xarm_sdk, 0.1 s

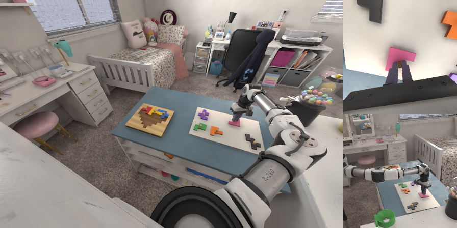R 885 -125 39, 0 -1 -100, -53 85 -1, 12. Base. Camera 244 35 594, 64 31 -71, 43 -90 0
arm.set_servo_cartesian([885.4, -124.7, 38.7, -179.5, -0.3, -148.0])
arm.set_gripper_position(89)
base.move(0.0, 0.0, 0.0)

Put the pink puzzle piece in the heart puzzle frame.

arm.set_servo_cartesian([883.2, -120.2, 68.7, -179.5, -0.3, -147.0])
arm.set_gripper_position(3)
base.move(-0.2, -0.1, 0.0)
